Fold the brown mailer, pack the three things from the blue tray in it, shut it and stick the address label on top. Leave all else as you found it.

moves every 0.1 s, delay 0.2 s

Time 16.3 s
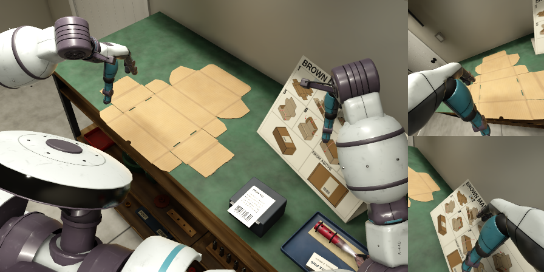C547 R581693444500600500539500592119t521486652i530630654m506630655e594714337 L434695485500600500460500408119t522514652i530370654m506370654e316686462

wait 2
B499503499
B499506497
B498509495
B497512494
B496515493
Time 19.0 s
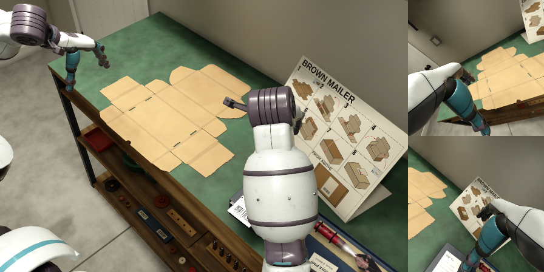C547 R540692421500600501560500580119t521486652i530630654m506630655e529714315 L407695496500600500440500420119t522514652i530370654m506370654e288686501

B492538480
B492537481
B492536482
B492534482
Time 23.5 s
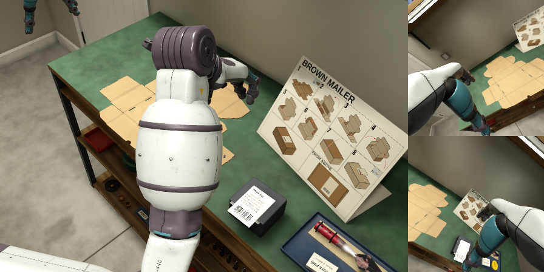C547 R505651411500600501574499568119t521486652i530630654m506630655e471680314 L388654509501600500426501433119t522514652i530370654m506370654e281663534

R500480500e495479499 L500480500e500484495
R500482500e494479498 L500482500e499484494
R501487501e493481496 L501486500e496485493
R501493501e494488498 L501492501e498492494
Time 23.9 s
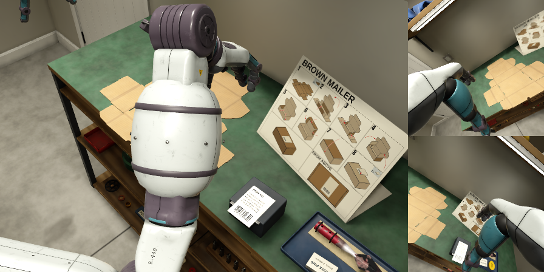C547 R505642411500600501574499568119t521486652i530630654m506630655e470670315 L388645509501600500426501433119t522514652i530370654m506370654e282656532

R501500501e497497501 L501499501e502502497
L501504501e504507499
R501500501500500500500 L501500501500500500500
L500497500500500500500
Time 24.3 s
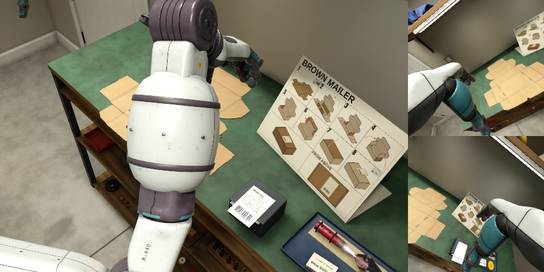C547 R505641411500600500574500568119t521486652i530630654m506630655e467665314 L389643509500600500426500433119t522514652i530370654m506370654e281652530

L499498499
hold
R499512509499500501500e500496495 L505511506499500501500e492495500
R499533523498500502500e499502498 L514532517e488500500
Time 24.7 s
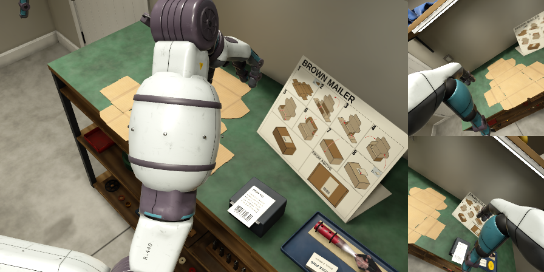C547 R506640411500600501574500568119t521486652i530630654m506630655e467665314 L389643510500600500426500433119t522514652i530370654m506370654e282653530

R500548532498500502500e498513507 L519546525498499502500e492512499
R499552535498499502500 L521551527497499502500e499520497
R499550535498499502500 L522550526497500502500e501520497
R499549533498500502500 L521549524498500502500
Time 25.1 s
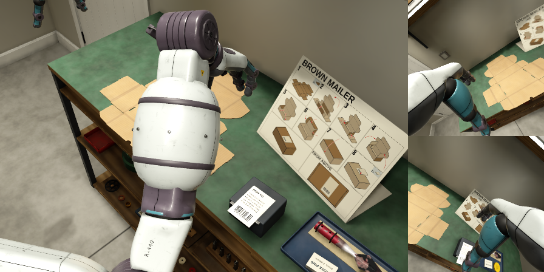C547 R505655421497600498574504568119t521486652i530630654m506630655e467667315 L394657516497600497427496432119t522514652i530370654m506370654e279655529

R498550532498500503500 L520549524499500502500
R498549533498499502500 L520548524499499501500
R498551534498500502500 L521550525498499501500
R498551534498500502500 L521550526498500502500
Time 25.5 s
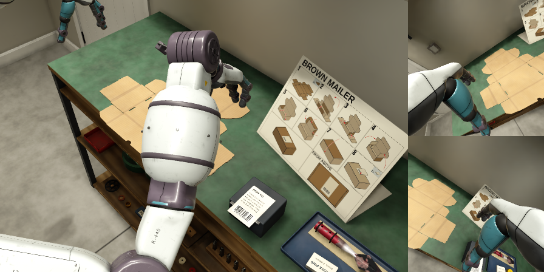C547 R505677435493600494573509568119t521486652i530630654m506630655e465676324 L403678527493600494427490432119t522514652i530370654m506370654e281663528

R499550534498499502500 L521550526498500502500
R499550533498499502500 L521550524499499502500
R498550533498500501500 L520549524499499502500
R498549533498500501500 L520550525499500501500
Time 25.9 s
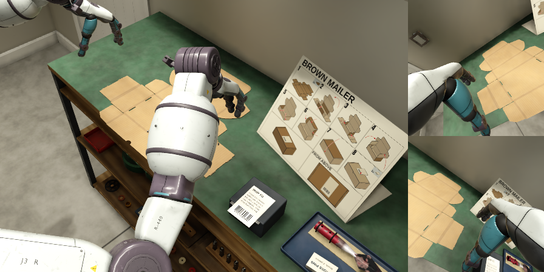C547 R504699450489599490572515568119t521486652i530630654m506630655e463685335 L412699538489599489428485432119t522514652i530370654m506370654e287672526

R498551534498500502500 L521550525498500501500
R499551534498500502500 L520550525498499502500
R499538525 L515537519
R500516511 L507517509
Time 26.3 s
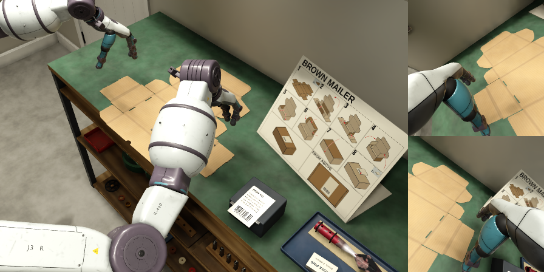C547 R503720464485598486571520567119t521486652i530630654m506630655e458692348 L421721548486598486429480433119t522514652i530370654m506370654e295679523

R500500500
hold
hold
hold
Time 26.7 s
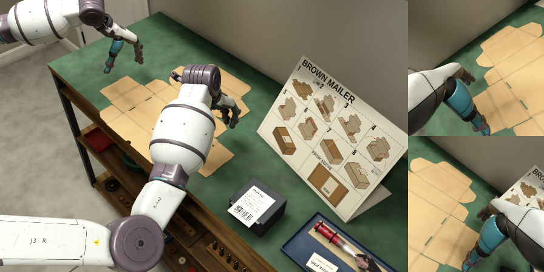C547 R503727469485598485571521567119t521486652i530630654m506630655e456695354 L424727551485598485429479432119t522514652i530370654m506370654e300682521

R501501502
R501501502 L502502501
hold
R500499501
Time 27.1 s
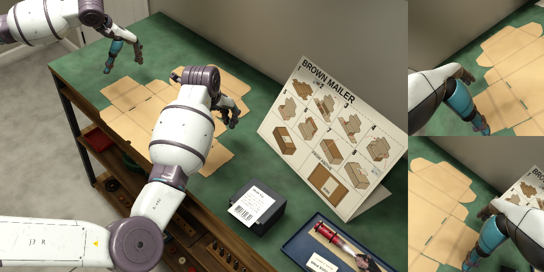C547 R503728469485598486571521567119t521486652i530630654m506630655e456695353 L424728552485598486429479432119t522514652i530370654m506370654e300682521

L500499501
hold
R501502500 L500502501
R501514500 L500515501
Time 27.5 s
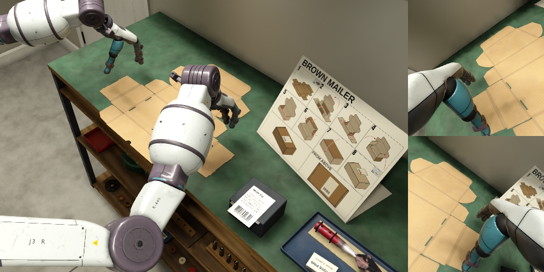C547 R503728469485598486571521567119t521486652i530630654m506630655e456695354 L424728552485598486429480432119t522514652i530370654m506370654e300682521

R500529501 L500529502
R500535502 L501535502
R501531502 L502529502e500508496
R501523501 L500524501
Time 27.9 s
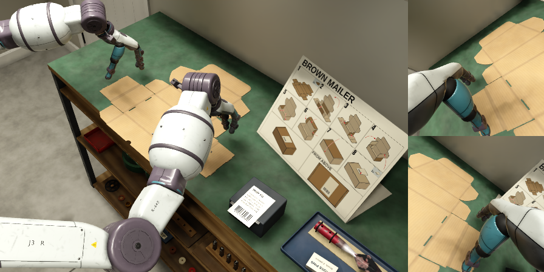C547 R503736470485598485571521567119t521486652i530630654m506630655e454697354 L424736552485598486429479432119t522514652i530370654m506370654e301685519

R499518499 L499518500
R499510499 L500510499
R500504500 L500503500
hold
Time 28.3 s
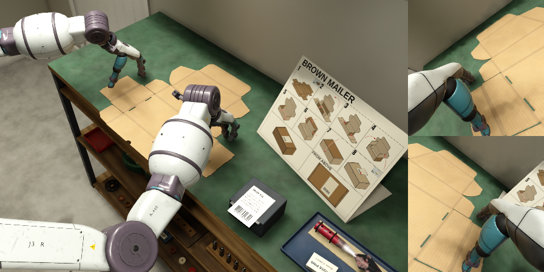C547 R503746470485598485571521567119t521486652i530630654m506630655e452701354 L424746553485598486429479432119t522514652i530370654m506370654e301689518

L500501500
hold
hold
R500499499 L499499499
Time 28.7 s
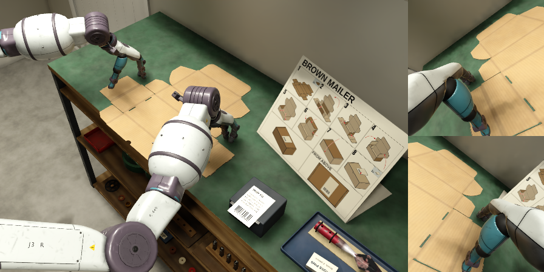C547 R503746470485598486571521567119t521486652i530630654m506630655e452702354 L425746553485598486429480432119t522514652i530370654m506370654e301689518

R499498498 L499498499
hold
hold
L500500500
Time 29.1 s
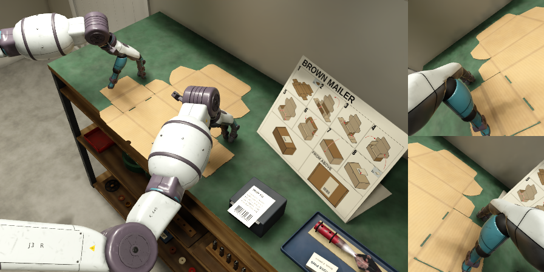C547 R503745470485598486571521567119t521486652i530630654m506630655e452702353 L424746552485598486429480432119t522514652i530370654m506370654e300689518

hold
L500501500
L500504500
L500507499
hold
L500503500
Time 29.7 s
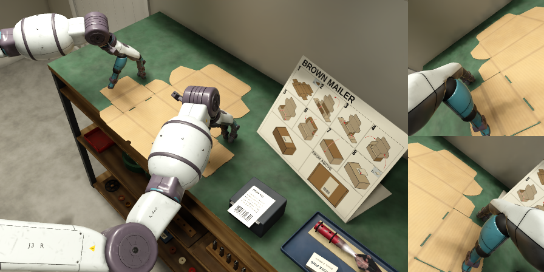C547 R503745470485598486571521567119t521486652i530630654m506630655e452702353 L424746552485598486429480432119t522514652i530370654m506370654e300689517

hold
hold
R495500496 L495501495
R490500491 L490500491
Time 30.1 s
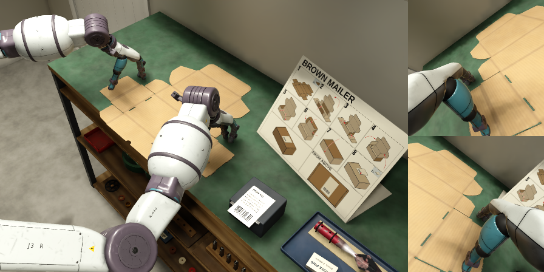C547 R503745469485598486571521567119t521486652i530630654m506630655e452702353 L424747552486598486429480432119t522514652i530370654m506370654e300690517

R488500488 L487500488
R487499487 L487500488
R486499487 L487500488
R485501485 L486500487
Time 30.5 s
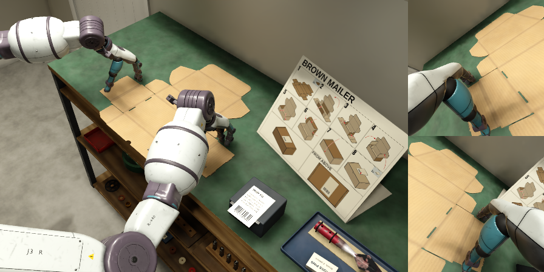C547 R499745466486598486571520567119t521486652i530630654m506630655e452703349 L420747549486598487429481432119t522514652i530370654m506369654e296691518

R481501482 L483501483499501501500m500502501e481499503
R477500479 L479501479e477498503
R475500476500501501500 L476501478499501501500
R475499476 L475501477m500503501
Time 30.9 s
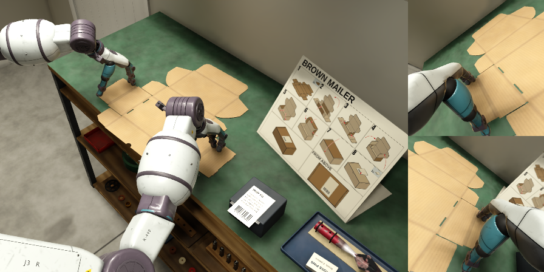C547 R491746458486598486571520567119t521486652i530630654m506630654e451706340 L414747542486598487429481433119t522514652i530370654m506368654e289691518

R476500477 L476501477
R478500479499501501500 L478501479499501501500
R486501487 L486502487m500502500
L495501495
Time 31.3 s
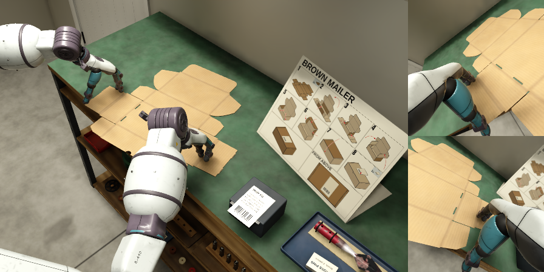C547 R481745448486598487572520567119t521486652i530630654m506630654e449709328 L404747532486598487428481433119t522514652i530370654m506370655e277691518

R500501501
R500501501
R501499501
R508491508500497500500e506492509 Lm500499500
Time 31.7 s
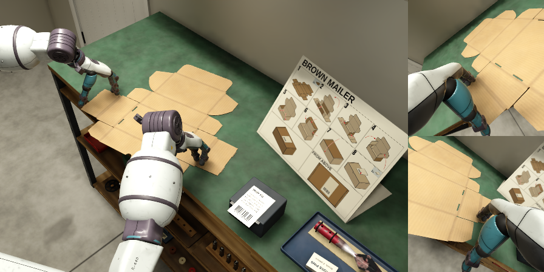C547 R479745446485598486572521566119t521486652i530630654m506630654e448709325 L401747530485598487428480434119t522514652i530370654m506372655e274691518

R517485517500495500500
R527488527500493500500 Lm501499500
R533497532500491500500 L501501501
R535500535500491500500 L503494502499497500500
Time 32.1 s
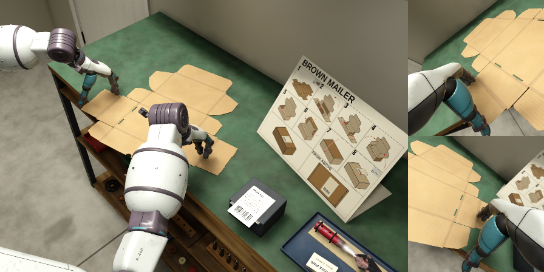C547 R483741451485598485569521570119t521486652i530630654m506630654e451707329 L401747530485598487428480434119t522514652i530370654m506371655e274691518

R535501535500491500500 L506487503499493500500
R535500534501490499500 L510488505500490500500m500499500
R533500531501491499500 L513495505500488500500
R521501520501495499500 L513498505500487500500
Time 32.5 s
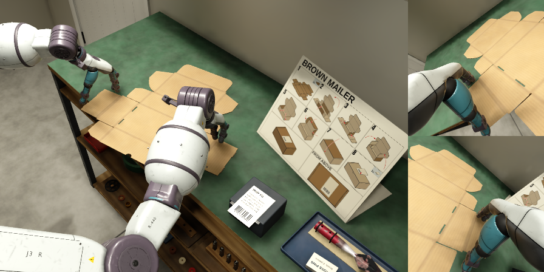C547 R498741466487597482558522578119t521486652i530630654m506630654e453702346 L403743531486598485433479429119t522514652i530370654m506370655e276691519

L513498506501488500500e518500500
L507498503501492500500
L503498500
hold
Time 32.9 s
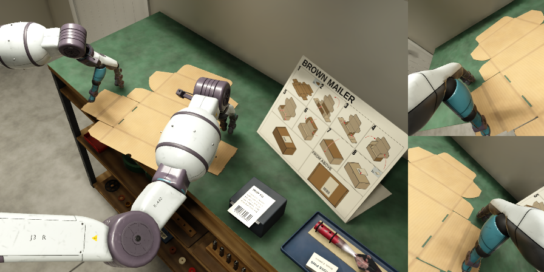C547 R505741473488598482553522582119t521486652i530630654m506630654e453697358 L409743534489598482446479418119t522514652i530370654m506370655e283692518

hold
hold
hold
hold
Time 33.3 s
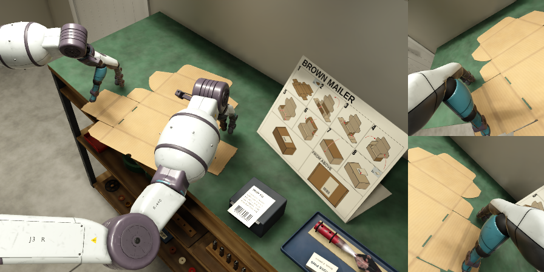C547 R505741473489598483553521582119t521486652i530630654m506630654e453698357 L409742533489598483447480417119t522514652i530370654m506370655e284692518

R501501500 L499501500
hold
hold
hold
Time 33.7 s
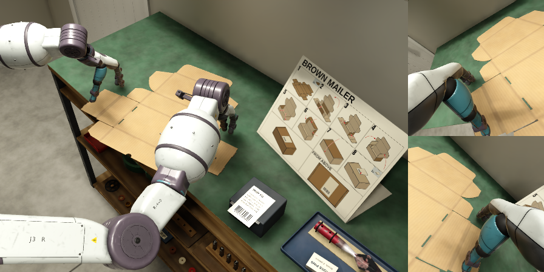C547 R506741473489598483553521582119t521486652i530630654m506630654e453698357 L409742533489598483447480417119t522514652i530370654m506370655e284692518

hold
R499506499 L500505499
R499513498 L500511499
R499517498e498504496 L500514500
R499514499500499500500 L500512501
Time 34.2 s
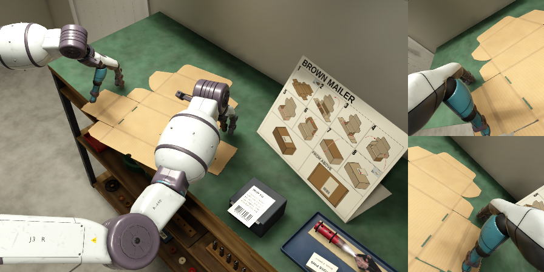C547 R505743472489598483553521582119t521486652i530630654m506630654e453698357 L409744533489598483447480417119t522514652i530370654m506370655e284692518

R500508499 L500507500
Lm499499500
hold
hold
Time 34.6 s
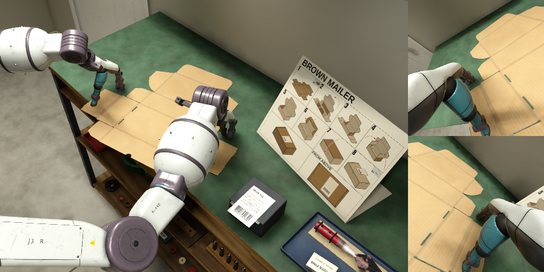C547 R505747472490598483552519583119t521486652i530630654m506630654e453699356 L409747533490598484447481417119t522514652i530370654m506369654e284694517

R497505497 L498504497
R495504493m500501501 L495503494
R494503491 L494502491
R494503490m501496502 L494502490m500504501
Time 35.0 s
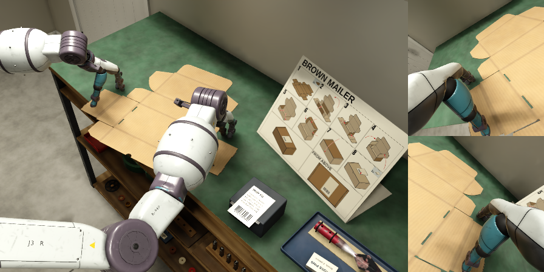C547 R505747471490598484553519583119t521486652i530630654m505633654e452700355 L408747532490598484447482417119t522514652i530370654m506367654e283694517

R494502490m501493502 L494501491m500505501
R493501490m500492502 L495501492m500506501
R490501488498503502500m500492502 L496501495498502501500m500506501
R487502486498505501500m500494501 L496501500498504501500m500505501
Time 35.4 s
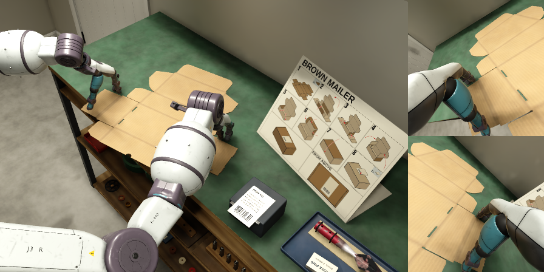C547 R502746468490598484552519583119t521486652i530630654m506634654e453701350 L406747529490598484447481417119t522514652i530370654m506368654e281695517

R486502485499505501500 L496501502498505501500
R485502486499505502500m500497500 L496501502499505501500
R485502486499505502500 L497502502499505501500
R484502486499505501500m500499500 L497502502499505501500
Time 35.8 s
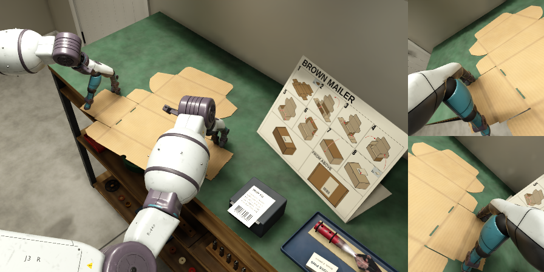C547 R497746462489598484558519580119t521486652i530630654m506628655e452704343 L404747529489598484442480421119t522514652i530370654m506371654e279694517

R484502486499505501500 L497502502499504500500
R484502486499505501500m500501500 L497502502499504500500m500501501
R484502486499505501500e499502485 L497502502499505501500
R484502486499505501500 L497502502499505501500m500500501
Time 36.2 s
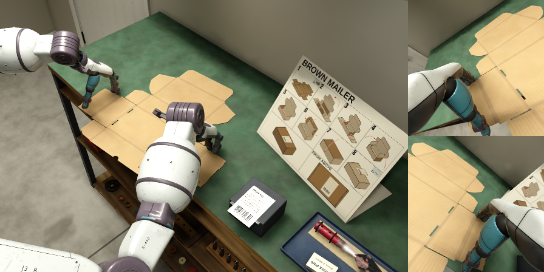C547 R490746456488598485563519575119t521486652i530630654m506628655e451706336 L403747529488598485437480425119t522514652i530370654m506372655e277693518

R485502486499505501500 L497502501499505501500m500499500
R484502487499505501500 L497502501499505501500
R484502487499505502500m500499500 L498502501499505501500
R485502488499504502500 L498502501499504500500m499499500
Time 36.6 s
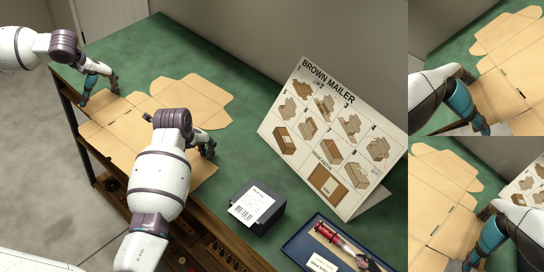C547 R484746450487598486569519570119t521486652i530630654m506630654e450708329 L402747530486598486431480430119t522514652i530370654m506371655e275692518

R491502492499503501500 L499502501499503500500
hold
hold
hold
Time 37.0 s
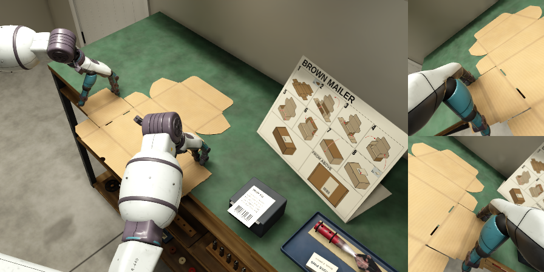C547 R479746446486598487572519566119t521486652i530630654m506630654e448709324 L401747530486598487428480434119t522514652i530370654m505371655e274692518

R495478501499497499500m499499501 L505483506497500497500m501498500e499491504
R489457502500493496500 L510467513493500492500m501498499
R478461505502485488500 L519471524489500485500
R466486506502478483500m500501500 L524494531484501479500
